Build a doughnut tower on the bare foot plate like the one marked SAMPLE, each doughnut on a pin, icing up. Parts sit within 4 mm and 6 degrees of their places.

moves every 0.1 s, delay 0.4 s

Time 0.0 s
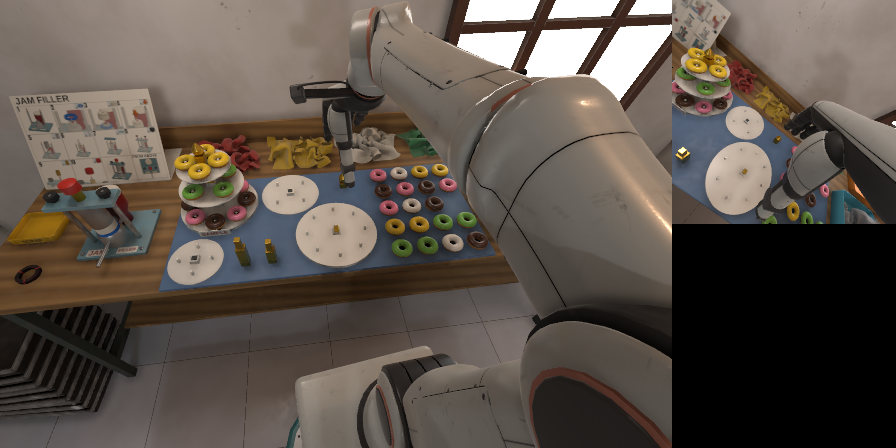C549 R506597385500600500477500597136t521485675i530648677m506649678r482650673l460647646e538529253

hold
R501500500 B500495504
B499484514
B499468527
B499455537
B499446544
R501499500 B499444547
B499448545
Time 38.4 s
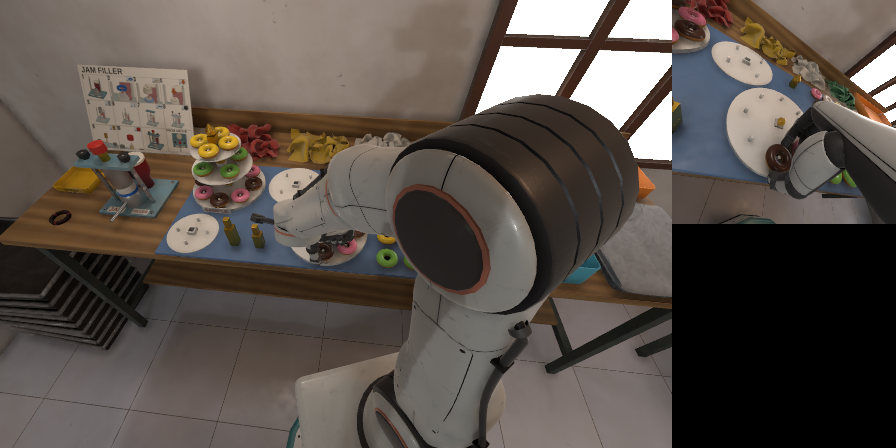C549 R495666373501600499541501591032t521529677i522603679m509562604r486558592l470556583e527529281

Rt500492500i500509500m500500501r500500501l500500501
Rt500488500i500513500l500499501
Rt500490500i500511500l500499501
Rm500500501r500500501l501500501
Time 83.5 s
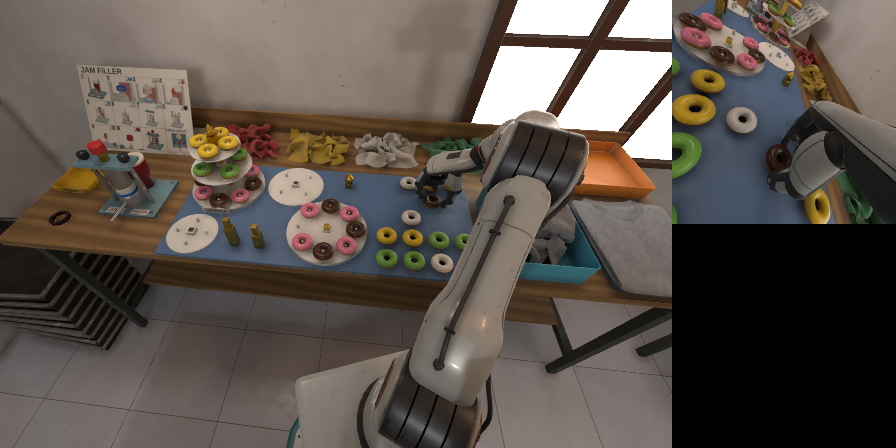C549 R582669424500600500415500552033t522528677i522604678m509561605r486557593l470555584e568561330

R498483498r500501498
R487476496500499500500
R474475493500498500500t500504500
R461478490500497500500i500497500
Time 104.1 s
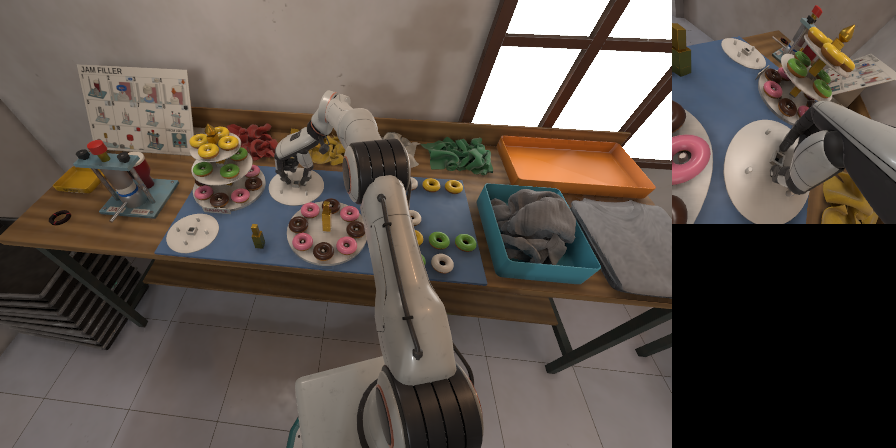C549 R468668445500600500401500511015t521541677i522592678m509562605r486557594l469556585e520579348

Rt500502499i500498499
Rt501509498i501492498m500500499r500500498l501500498
Rt501517496i502488496m500499495r500500496l501500496
Rt502521494i503483494r500500496
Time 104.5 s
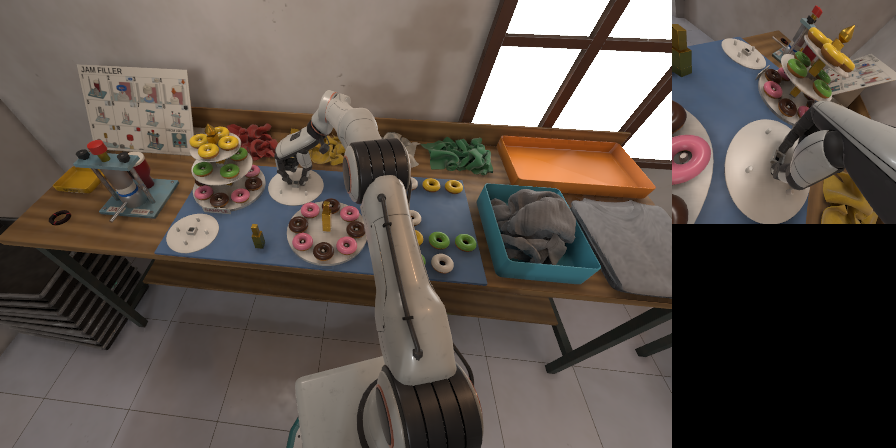C549 R468668445500600500401500511009t521545677i522588679m509562605r486557594l469556585e520579348

R500500499t502519494m500500495r500500496l501501496
R500495499m500500495r500500496l501501496
R500488499r500500496
R501475499m500500496r500501496l500501497
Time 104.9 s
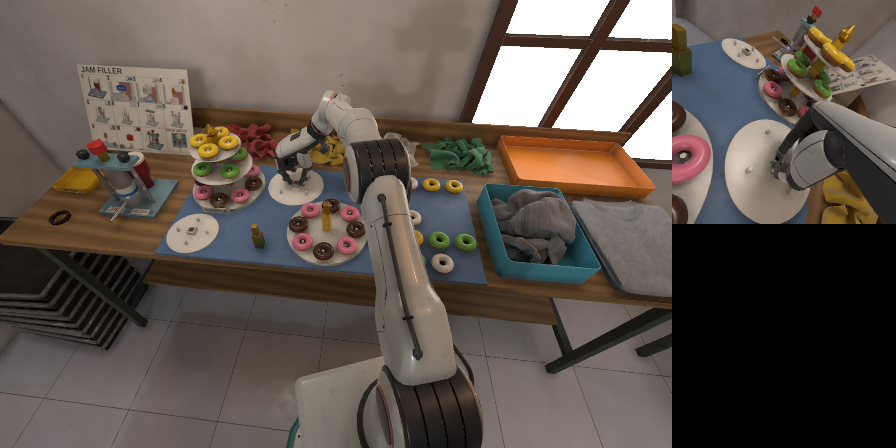C549 R468668445500600500401500511006t521546677i522585678m509561602r486557590l470556582e520579348

R501466498m500500496r500501496l500501497
R505459492
R509457483m500500496r499501496l500501497
R515461473
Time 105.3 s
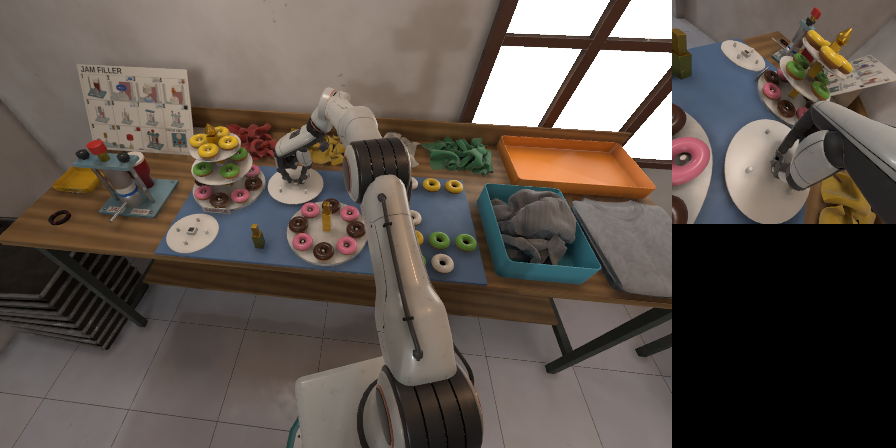C549 R468665445500600500401500511006t521546676i522586678m509562597r486557586l470557578e520578348

R519467465t502518495m500501497r499502498l500501498
R521471461
R522474460m500502498r500502499
R523476459
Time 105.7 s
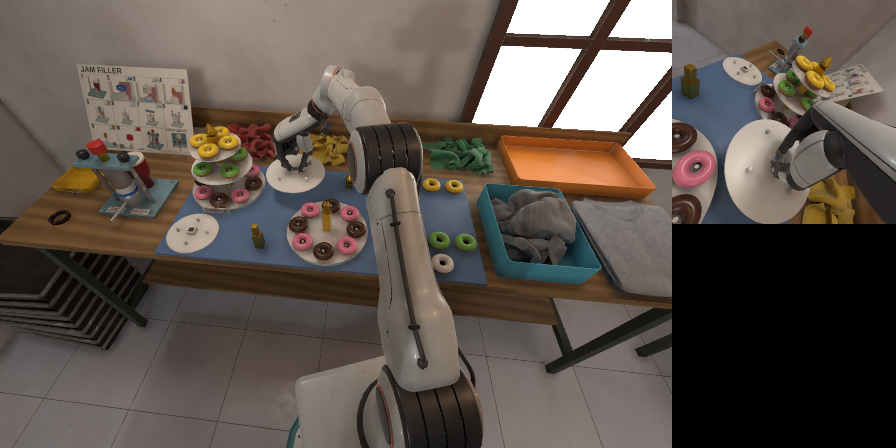C549 R472646438500600501401500511006t521547676i522586678m509562591r486558581l469559573e523564339

R522478458
R522480458
R523482458
R522486459
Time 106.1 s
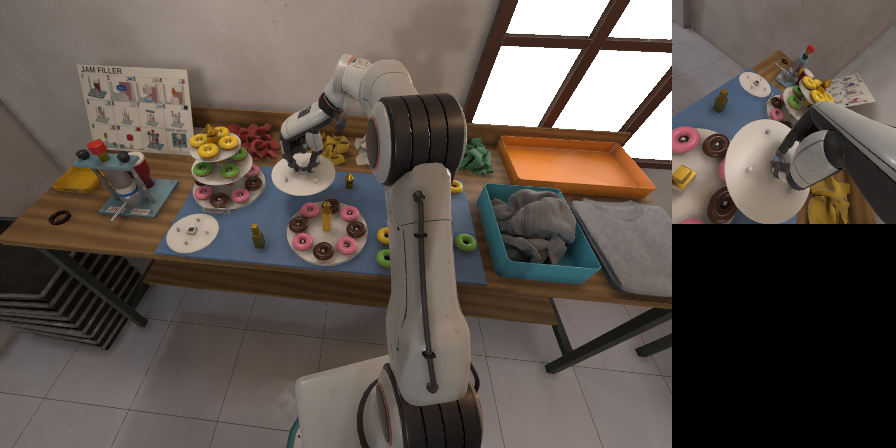C549 R480636424500600502401500511007t521546676i522586678m509564589r486560580l469559573e527550327

R520492463
R516502470
R513510477
R507514487
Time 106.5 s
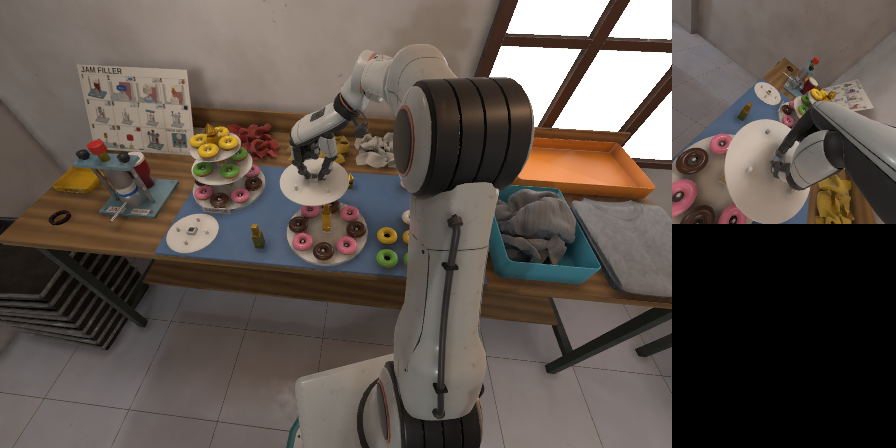C549 R491628404500600502401499511007t521546676i522586678m509564589r486560580l469559572e532535306

R503513495
R501509499
R501505499
R500501499
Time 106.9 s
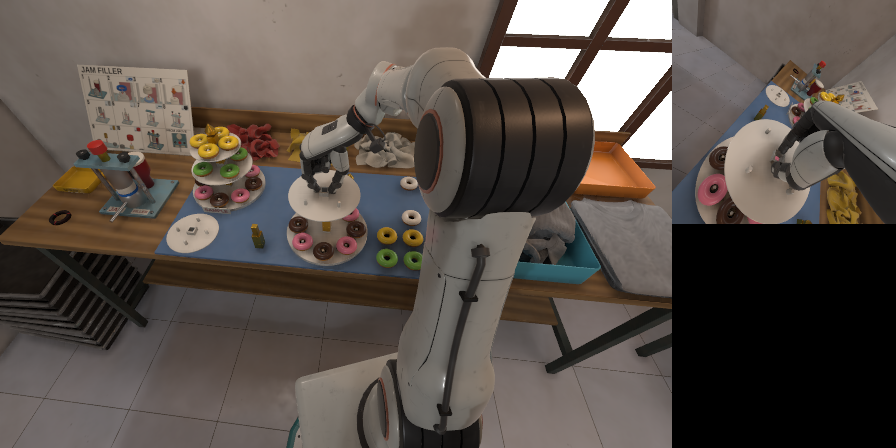C549 R496630394500600501401500511007t521546676i522586678m509564589r486560580l469559572e533532299

hold
hold
R501499499
hold
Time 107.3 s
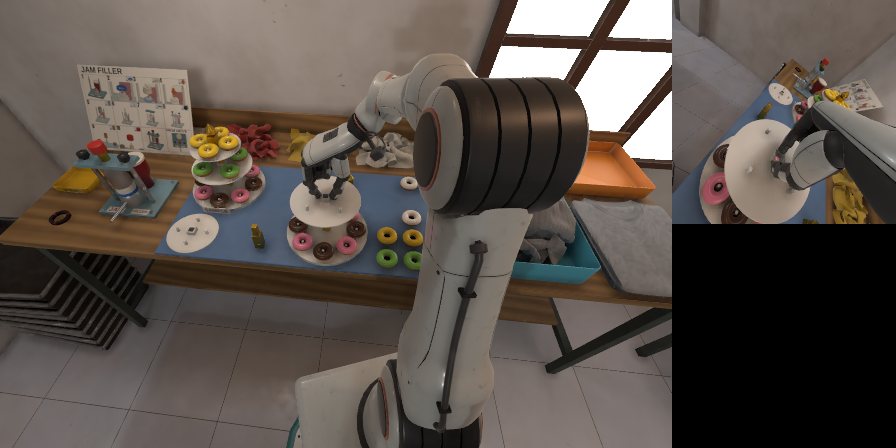C549 R496634394500600500401500511007t521546676i522586678m509564589r486560580l469559572e534533300

R501500500500501500500
R502502501499502500500
R502503500
R501502500500501500500
R501502499
R501502499
R501503499
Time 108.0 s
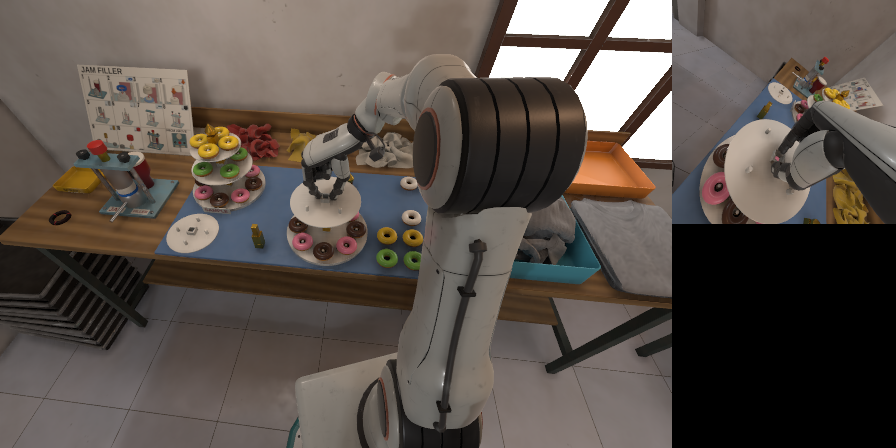C549 R497635394500600499401500512007t521546676i522586678m509564589r486560580l469559572e534533300

R500502499
R500501499
hold
hold
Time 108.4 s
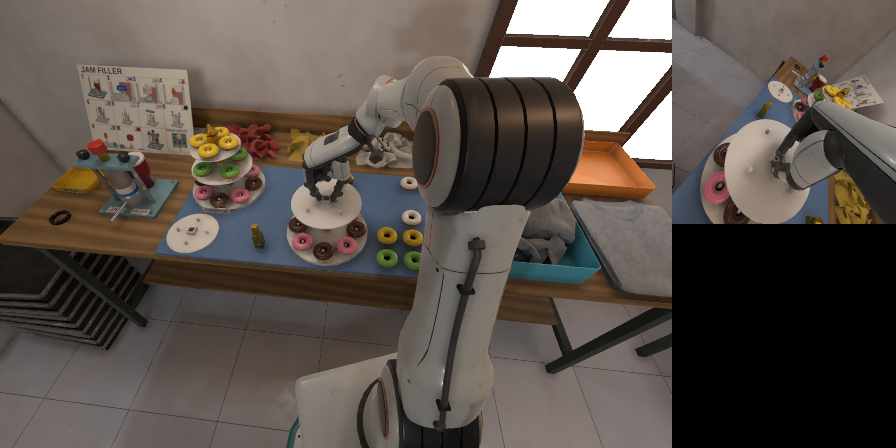C549 R497637394500600499401501513007t521546676i522586678m509564589r486560580l469559572e534533301

hold
R501504499
R501509499
R500512499
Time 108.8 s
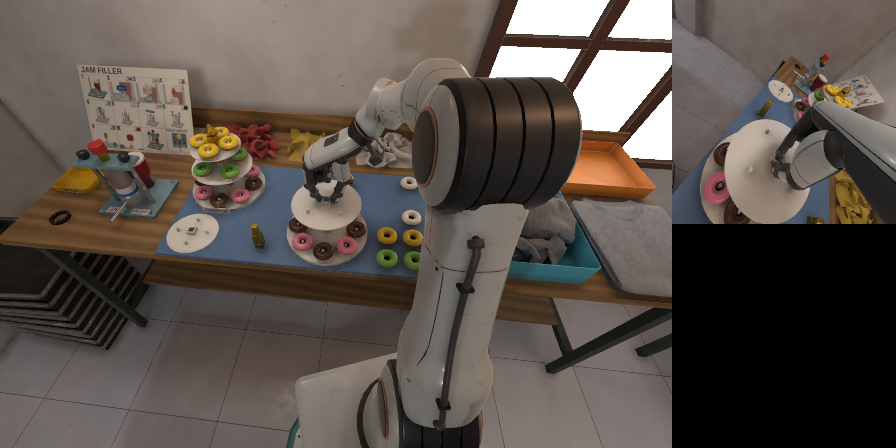C549 R497638394500600499401500513007t521546676i522586678m509564589r486560580l469559572e534533301

R500513499
R501511499
R501507499
hold
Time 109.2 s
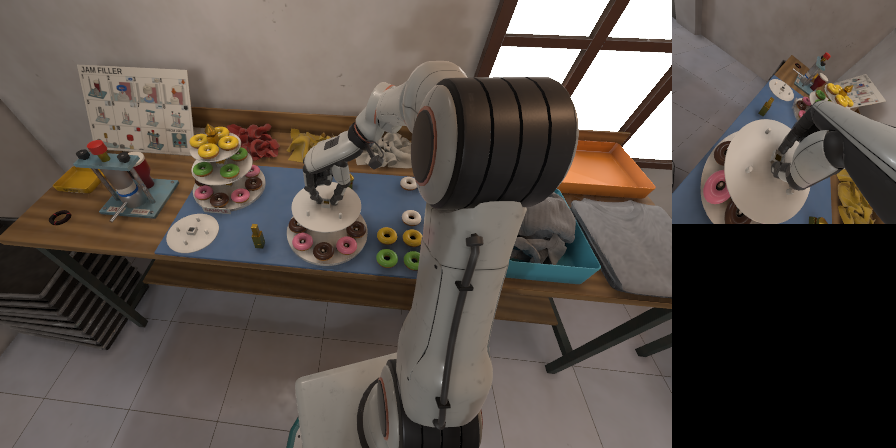C549 R497640394500600499401500513007t521546676i522586678m509564589r486560580l469559572e534534302

hold
hold
R500499499t501509498i501491498
Rt500499500i500499500
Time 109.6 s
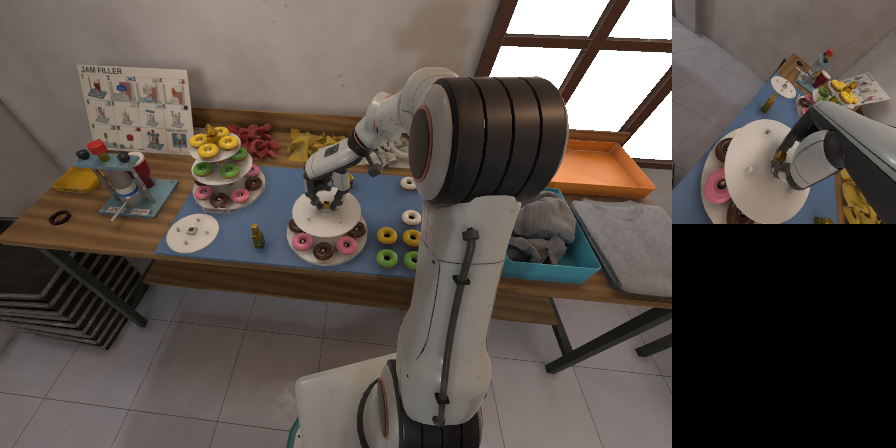C549 R497645394500600499401500513007t521546676i522586678m509564589r486560580l469559572e533535304

Ri500501500
Rt500499500i500501500
Rt500499500i500502500
Rt500498500i500503500
Rt500491499i499509499m500498506r500500504l501498503
Rt500487500i499513500m500499506r500498505l501497505
Rt500484500i499516500m499499511r500496506l501497508
Rt500484500i500516500m499500506r500498507
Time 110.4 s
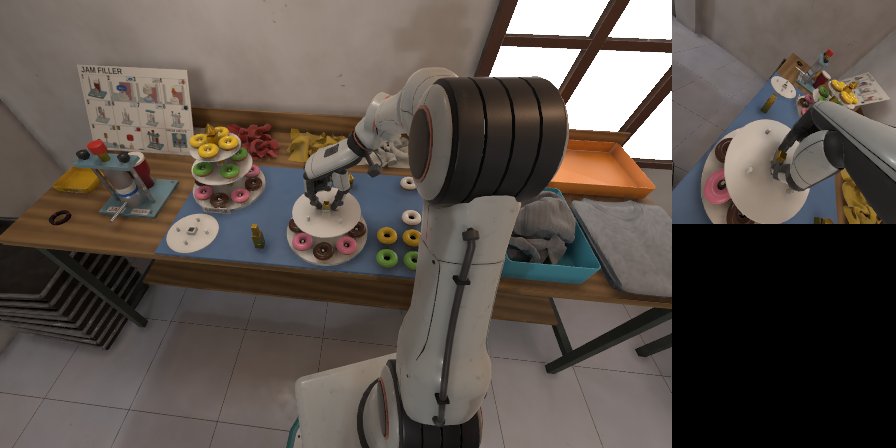C549 R497645394500600499401500513011t521544677i522588678m509564589r486560580l469559572e533535304

Rt500484500i500517500m500499508r500499506l500500504
Rt500488500r500501505l500500503
Rm500500504r500500503
Rr500500503l501500502
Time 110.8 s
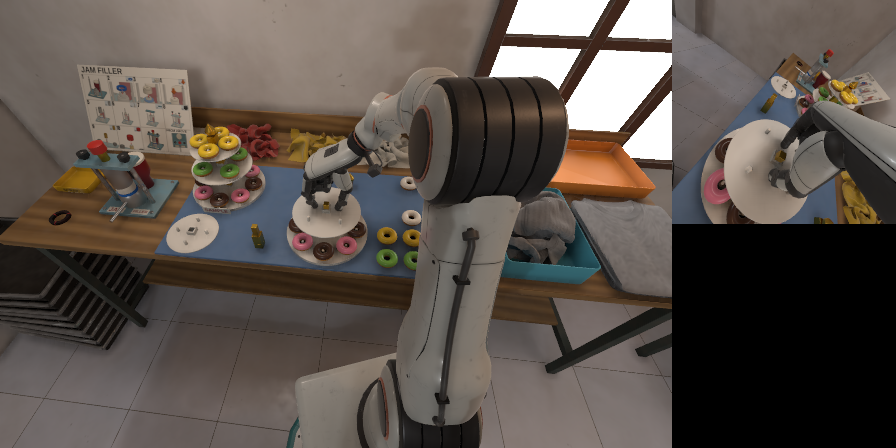C549 R497645394500600499401500513035t521528677i521605678m509562599r486557586l470556579e533535304

hold
hold
R501496499
R501489499
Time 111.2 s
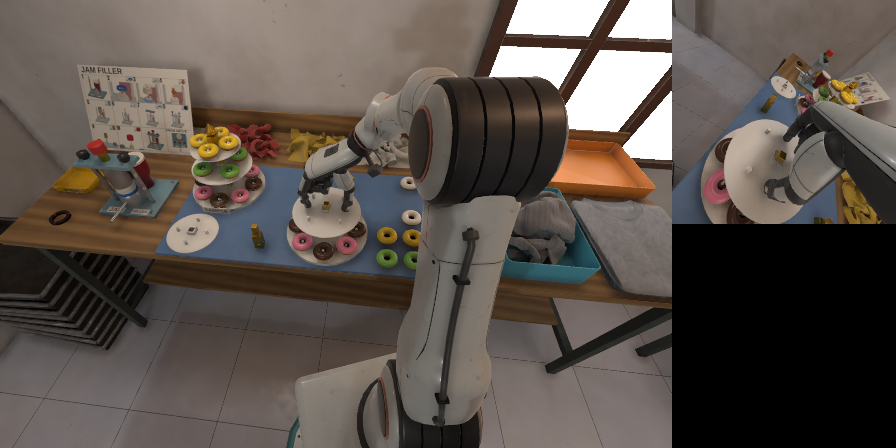C549 R497645394500600499401500513055t521514677i521619678m509562605r486557592l469556583e533535304

R505480499500501500500
R512472498500503500500
R524475496500506501500
R539487494500510500500
R549499493500512500500
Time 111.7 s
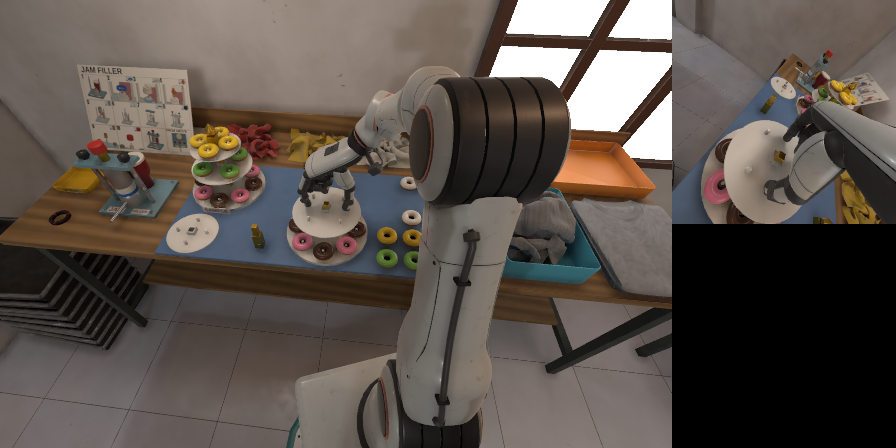C549 R497642394500600499401500513056t521513677i521619678m509562605r486557594l470556584e534534302

R550506493500513500500
R550510493499515499500
R550511493499516499500
R550513493500516499500
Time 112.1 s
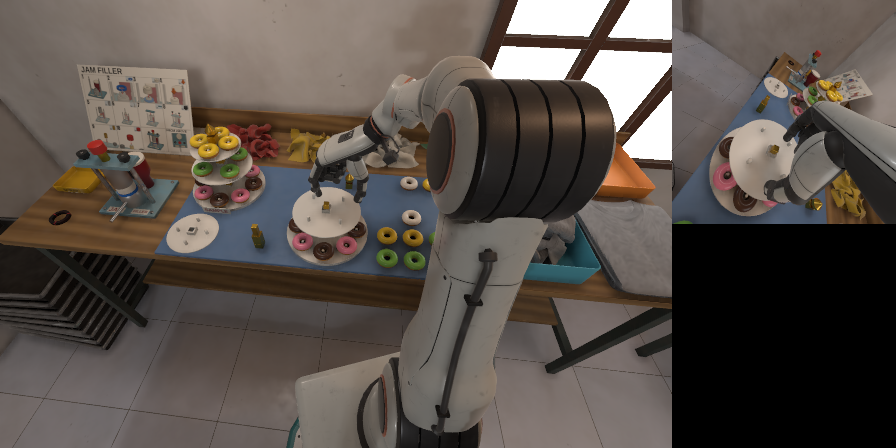C549 R507634393500600500403500522056t521513677i521619678m509562605r486557594l470556584e536532296

R549514492500516499500
R548516492500516498500
R548516493500516498500
R547517494500515498500
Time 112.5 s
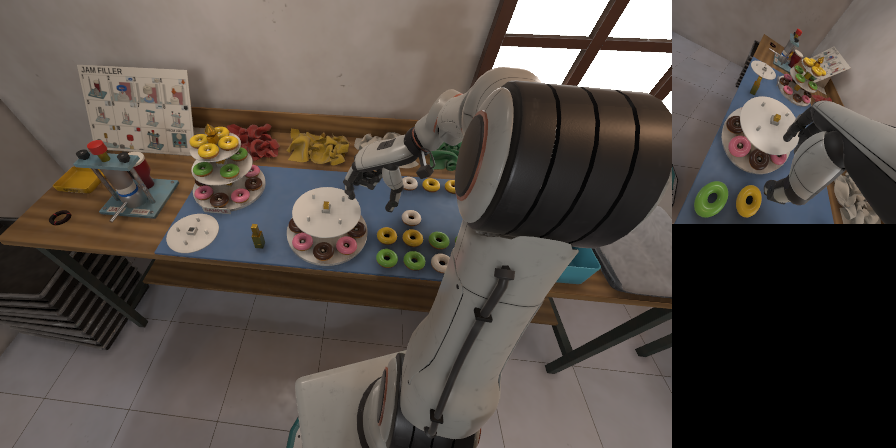C549 R529638390499600499410499543056t521513677i521619678m509562605r486557594l470556584e540530291

R548519493500514499500
R546520493500513499500
R544521494500511498500
R537521495500508498500
